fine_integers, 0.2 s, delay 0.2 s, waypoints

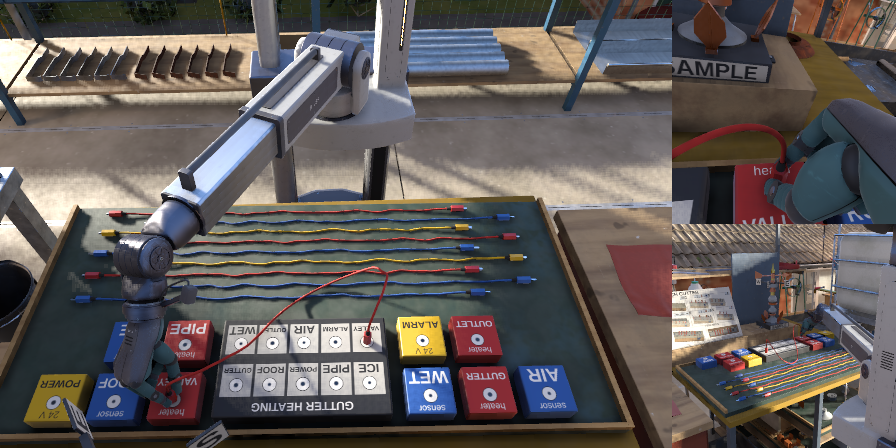R 833 -315 80, 25 33 -91, 84 -54 3, 0, tips 16 40 122, 17 63 122, 7 33 70, -8 29 64, -17 31 56. Base. Camera 1138 -63 849, -64 4 -77, 7 100 0
83303,-31526,7951,-25436,-14103,-5765,0,1632,3990,12180,1715,6293,12244,690,3253,6963,-758,2855,6361,-1690,3084,5612,0,0,0

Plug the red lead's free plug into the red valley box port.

83378,-31471,7691,-26515,-14715,-3325,0,1546,5331,11653,1803,4976,11839,687,3257,6942,-787,2873,6350,-1661,3106,5673,37,-29,2
